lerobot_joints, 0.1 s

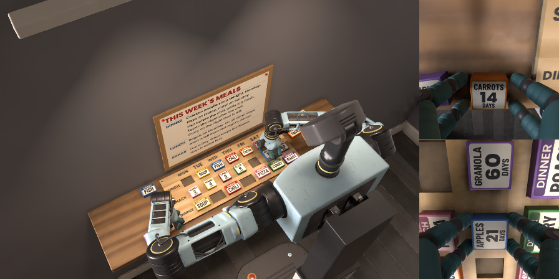R joints 44 31 -67 106 -127 96 65, 400 -84 29, -1 1 -100, -100 0 1, 36, tips 19 -25 130, 19 27 131, -19 27 131, -19 -26 131. L joints 47 96 -80 116 -102 59 -68, 319 433 21, 0 0 -100, -4 -100 0, 49, tips 19 32 131, 19 -33 131, -19 -32 131, -19 33 131. Torso joints 814. Base. Camera -304 565 1461, 51 -27 -82, -50 -87 -3
{"right_j1.pos": 44.1, "right_j2.pos": 30.6, "right_j3.pos": -66.5, "right_j4.pos": 106.3, "right_j5.pos": -127.3, "right_j6.pos": 96.5, "right_j7.pos": 65.0, "right_grip.pos": 32, "right_thumb_x.pos": 18.8, "right_thumb_y.pos": -25.0, "right_thumb_z.pos": 130.5, "right_index_x.pos": 18.6, "right_index_y.pos": 27.1, "right_index_z.pos": 130.7, "right_middle_x.pos": -18.6, "right_middle_y.pos": 26.6, "right_middle_z.pos": 130.9, "right_ring_x.pos": -18.6, "right_ring_y.pos": -25.6, "right_ring_z.pos": 130.8, "left_j1.pos": 46.6, "left_j2.pos": 96.0, "left_j3.pos": -80.0, "left_j4.pos": 116.4, "left_j5.pos": -102.2, "left_j6.pos": 58.7, "left_j7.pos": -68.1, "left_grip.pos": 44, "left_thumb_x.pos": 18.6, "left_thumb_y.pos": 32.4, "left_thumb_z.pos": 131.1, "left_index_x.pos": 18.6, "left_index_y.pos": -32.5, "left_index_z.pos": 131.4, "left_middle_x.pos": -18.6, "left_middle_y.pos": -32.4, "left_middle_z.pos": 131.2, "left_ring_x.pos": -18.6, "left_ring_y.pos": 32.6, "left_ring_z.pos": 131.2, "t1.pos": 813.8, "forward.pos": 0.0, "left.pos": 0.0, "turn_left.pos": 0.0}

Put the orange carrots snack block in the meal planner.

{"right_j1.pos": 44.1, "right_j2.pos": 30.6, "right_j3.pos": -66.5, "right_j4.pos": 106.2, "right_j5.pos": -127.3, "right_j6.pos": 96.5, "right_j7.pos": 65.0, "right_grip.pos": 19, "right_thumb_x.pos": 18.8, "right_thumb_y.pos": -14.0, "right_thumb_z.pos": 128.5, "right_index_x.pos": 18.6, "right_index_y.pos": 7.1, "right_index_z.pos": 124.7, "right_middle_x.pos": -18.6, "right_middle_y.pos": 6.6, "right_middle_z.pos": 124.9, "right_ring_x.pos": -18.6, "right_ring_y.pos": -7.6, "right_ring_z.pos": 125.8, "left_j1.pos": 46.6, "left_j2.pos": 96.0, "left_j3.pos": -80.0, "left_j4.pos": 116.4, "left_j5.pos": -102.2, "left_j6.pos": 58.7, "left_j7.pos": -68.1, "left_grip.pos": 38, "left_thumb_x.pos": 18.6, "left_thumb_y.pos": 27.4, "left_thumb_z.pos": 131.2, "left_index_x.pos": 18.6, "left_index_y.pos": -27.5, "left_index_z.pos": 131.4, "left_middle_x.pos": -18.6, "left_middle_y.pos": -27.4, "left_middle_z.pos": 131.2, "left_ring_x.pos": -18.6, "left_ring_y.pos": 27.6, "left_ring_z.pos": 131.2, "t1.pos": 813.8, "forward.pos": 0.0, "left.pos": -0.1, "turn_left.pos": 0.0}
